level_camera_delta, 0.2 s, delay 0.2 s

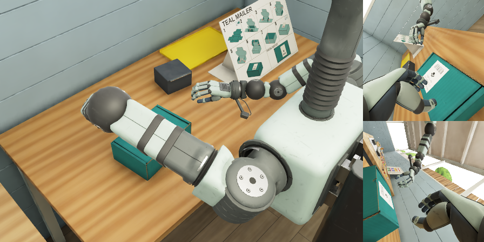R 53 848 970, -82 56 12, -57 -77 -27, 21, tips 13 23 104, 17 56 105, 3 56 105, -10 57 102. L -153 860 837, 3 100 4, -58 5 -81, 36, tips 12 -15 104, 18 -63 105, 3 -64 105, -10 -65 102. Base. Camera 1010, 0 70 71, 100 0 0

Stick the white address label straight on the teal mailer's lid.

R500500500500500500501t501500500i500500500m500500500r500500500 L465483431503495497500t500500500i500500500m500500500r500500500 B500500500
